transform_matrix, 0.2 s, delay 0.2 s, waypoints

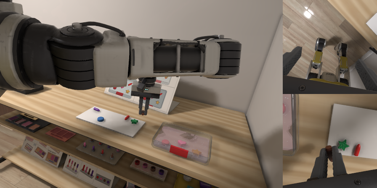R 371 -389 75, 0 1 -100, 12 99 1, 11. L 333 76 309, 0 0 -100, 0 -100 0, 110. Base. Camera -264 -298 403, 92 -11 -36, -8 -99 10
right matrix: -0.993 0.116 0.002 0.371 0.116 0.993 0.011 -0.389 0.000 0.011 -1.000 0.075; gripper: 0.011
left matrix: 1.000 0.002 -0.001 0.333 0.002 -1.000 -0.002 0.076 -0.001 0.002 -1.000 0.309; gripper: 0.110
base: 0.000 0.000 0.000

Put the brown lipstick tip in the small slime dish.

right matrix: -0.990 -0.140 -0.001 0.327 -0.140 0.990 0.007 -0.470 0.000 0.007 -1.000 0.069; gripper: 0.000
left matrix: 1.000 0.002 0.000 0.333 0.002 -1.000 -0.001 0.075 0.000 0.001 -1.000 0.310
